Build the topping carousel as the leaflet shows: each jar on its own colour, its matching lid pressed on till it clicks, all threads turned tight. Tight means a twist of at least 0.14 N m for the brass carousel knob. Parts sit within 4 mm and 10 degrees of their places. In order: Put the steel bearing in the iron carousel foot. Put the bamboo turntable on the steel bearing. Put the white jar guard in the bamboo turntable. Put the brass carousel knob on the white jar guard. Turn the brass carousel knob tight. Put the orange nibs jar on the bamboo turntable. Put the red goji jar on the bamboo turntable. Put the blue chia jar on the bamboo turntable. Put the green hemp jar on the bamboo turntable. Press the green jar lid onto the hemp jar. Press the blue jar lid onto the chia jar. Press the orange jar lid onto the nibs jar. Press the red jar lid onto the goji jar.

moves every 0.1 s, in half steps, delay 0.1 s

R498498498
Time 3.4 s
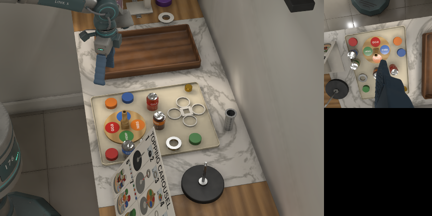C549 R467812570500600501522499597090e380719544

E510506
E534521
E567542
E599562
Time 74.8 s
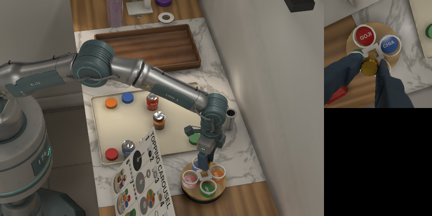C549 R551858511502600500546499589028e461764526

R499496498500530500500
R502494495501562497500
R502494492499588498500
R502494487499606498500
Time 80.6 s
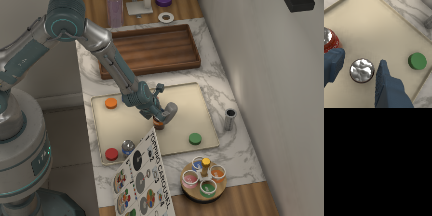C549 R517875568541585533564500423057e441738544

R494518500
R494508500
hold
hold
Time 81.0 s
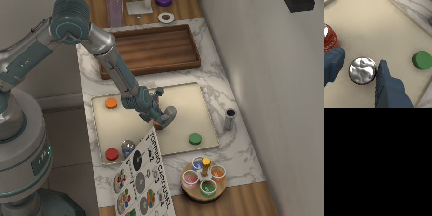C549 R517879569541585533564499423057e444741544

R497498500500500500484
hold
hold
hold
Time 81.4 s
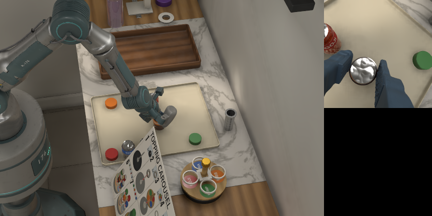C549 R517879569541585533564499423045e444741545

hold
R498498499500500500494
hold
hold
R497478497
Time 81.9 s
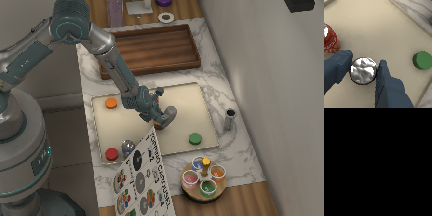C549 R517879569541585533564499423045e444741545

R498454496
R505426488500502500500
R515412476500504500500
R532414456500508500500
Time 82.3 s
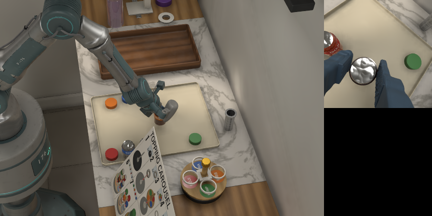C549 R519865566542585533563499422045e436734543

R545426439500512500500
R556444427500514500500
R560454420501516498500
R561460418501518498500
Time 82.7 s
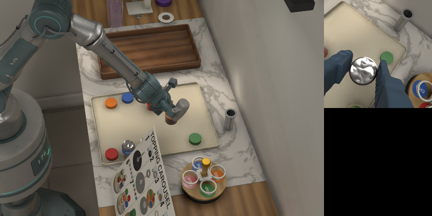C549 R529854554544585529556500417045e433732539

R561460418500518500500
R562460418498516499500
R560462417498516499500
R559462418498516499500
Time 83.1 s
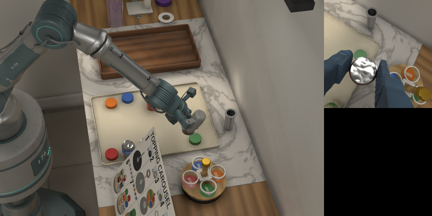C549 R543845535547585524545500411045e436734532

R560462418498516499500
R562460418499518497500
R561464419501518498500
R555482425501516498500
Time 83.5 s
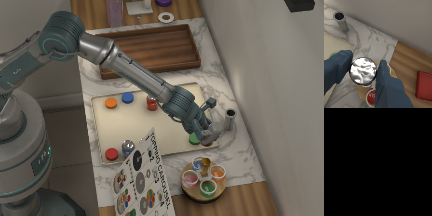C549 R559837515550585517532500405045e442741524

R547506436499512497500
R529532461499508497500
R513550485
R501556496
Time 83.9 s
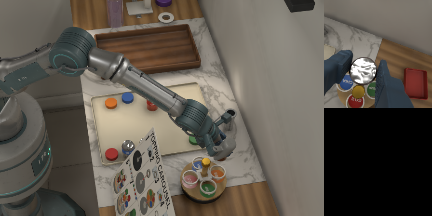C549 R566841506551585514526500404045e448748520

R498554501
R495554503
R495552503
R498542501
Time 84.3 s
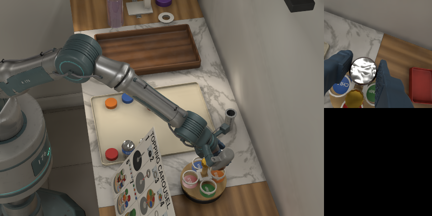C549 R566854506551585513526499403045e452753519

R498528499
R496512501
R496500501
hold
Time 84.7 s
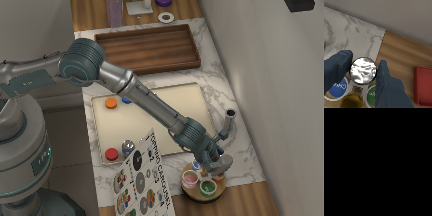C549 R566860505552585513526499403045e454756518

hold
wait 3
R497496503
hold
hold
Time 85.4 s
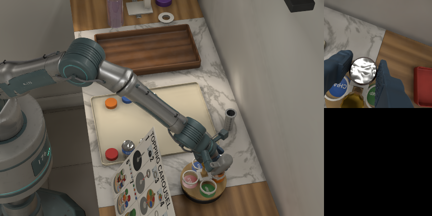C549 R566860506551585513526499403045e454756518

hold
R498510501
R498524501499502502500
R498534501
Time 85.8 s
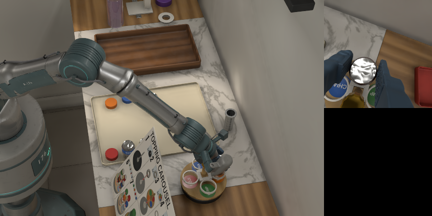C549 R566862506551585513526499403045e454757518

R498534501500500500500
R498532501
R498524501501500498510
R498510501500500500508
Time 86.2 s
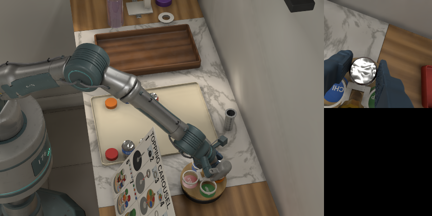C549 R566870506551585513526499403045e457761518

R496500501500500500500
hold
R498498499
hold
